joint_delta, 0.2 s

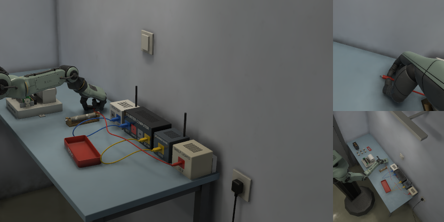R joints -96 25 66 -6 -48 38, -15 699 -2, -29 16 -94, 39 92 3, 0, tips 23 42 128, 25 66 130, 8 53 77, -13 50 69. Torso joints 677. Base. Camera 1533 -471 747, -64 68 -36, 72 69 4

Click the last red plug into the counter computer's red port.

R500501497499502501501t501507497i501494497m500501499r500502498 B500500500
